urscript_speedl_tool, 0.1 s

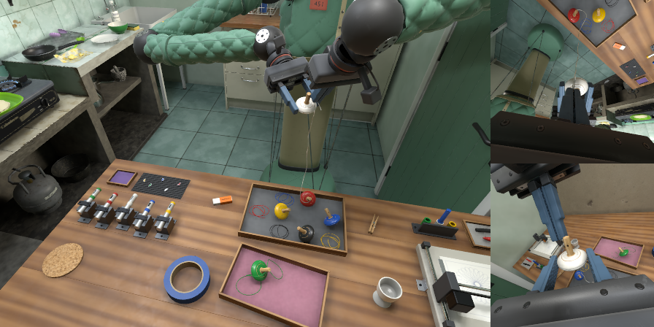R 142 341 595, 39 40 -83, -92 13 -37, 49. L 161 304 567, -15 85 51, -96 -1 -27, 1. Camera 692, -1 67 75, 100 1 0

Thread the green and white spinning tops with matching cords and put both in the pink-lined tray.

speedl(in_tool([0.056, -0.038, 0.142, -0.01, 0.01, 0.02]), a=5) # right
rq_move(166) # right
speedl(in_tool([-0.003, -0.023, -0.055, 0.04, -0.10, 0.16]), a=5) # left
rq_move(243) # left
